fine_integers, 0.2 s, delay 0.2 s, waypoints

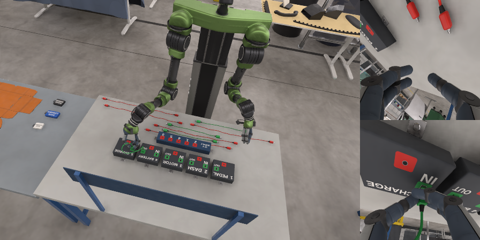R 617 -366 73, 49 12 -86, -43 89 -12, 0, tips 0 -10 142, 12 -4 140, -12 16 147. L 401 342 97, 68 15 -72, -66 56 -51, 25, tips 0 22 146, 12 -20 146, -12 -20 146. Base. Camera 1244 -17 1203, -63 -7 -78, -21 97 8
61710,-36616,7254,-6206,25347,-15,0,0,-1038,14224,1152,-445,13997,-1151,1635,14651,40094,34152,9702,-11763,20784,-2858,2504,0,2186,14551,1151,-2028,14617,-1152,-2028,14617,0,0,0

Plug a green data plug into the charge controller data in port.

61650,-36556,8963,-6123,25284,-88,0,0,-804,14131,1152,-383,14012,-1151,1606,14624,40069,34170,9711,-11858,20770,-2862,2550,0,2225,14504,1151,-2064,14627,-1152,-2064,14627,8,17,-1
